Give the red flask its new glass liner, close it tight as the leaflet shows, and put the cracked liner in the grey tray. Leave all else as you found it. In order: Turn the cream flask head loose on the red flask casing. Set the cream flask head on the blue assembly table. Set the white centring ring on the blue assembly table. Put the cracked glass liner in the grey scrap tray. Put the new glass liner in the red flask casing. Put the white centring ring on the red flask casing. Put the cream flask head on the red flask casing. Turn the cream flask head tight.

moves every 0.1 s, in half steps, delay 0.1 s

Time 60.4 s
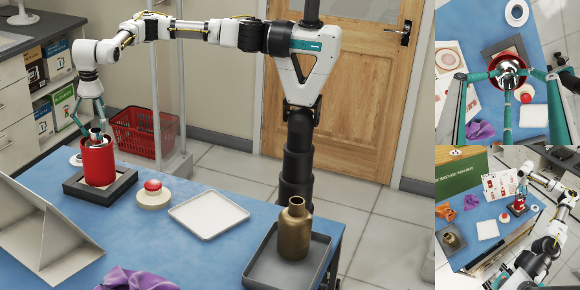C530 R396734665500600500598500519045t500473699i525515699m475515700e436668749

R504452500t500491500i507504500m493504500
R504440502t500486500i509505500m491505499
R504442502
R504452502t500496501
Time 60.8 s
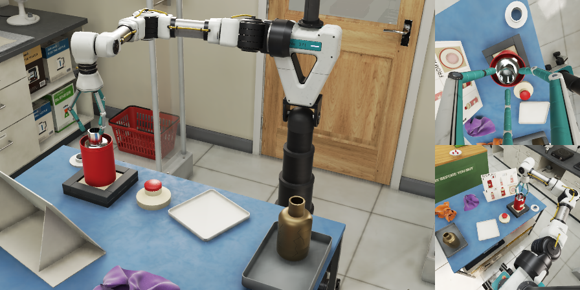C530 R396727665500600499598500519065t500460699i533520699m467520699e436666749

Rm499500500
Rt500502500
Rt500501500
hold
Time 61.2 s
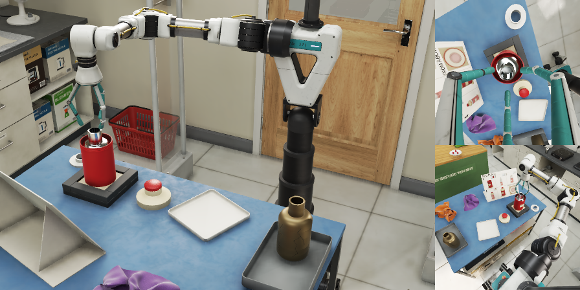C530 R396723665500600500598500519068t500460699i534521699m465520699e436665748

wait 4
R502496502
hold
hold
hold
R496496514t500499500i501500500m499500500
R486496530
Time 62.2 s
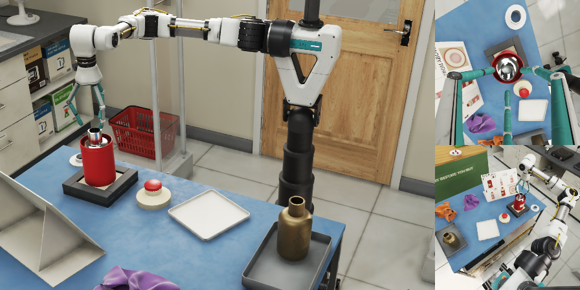C530 R396723666500600500598500519068t500460700i534521699m465520699e436665748

R470496558
R458498582
R446498600
R442498608
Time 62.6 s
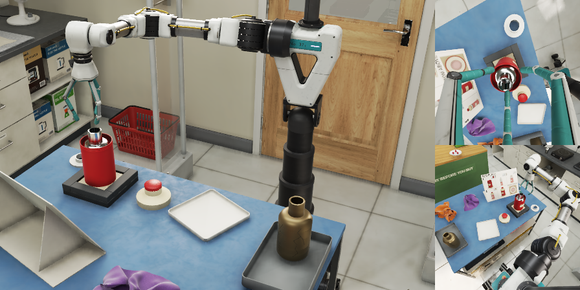C530 R390723675500600500598500519069t500459699i535520699m464520699e437666753

R440500610
R440506610
R442522608
R446540602
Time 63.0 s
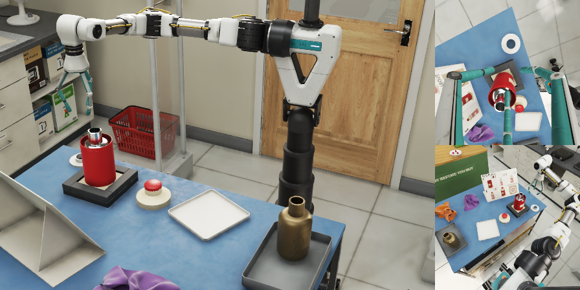C530 R379724694500600499598500519069t500459699i535520699m464520699e439669762

R454566586
R466590566
R478608544e506516512
R490618524e504514504
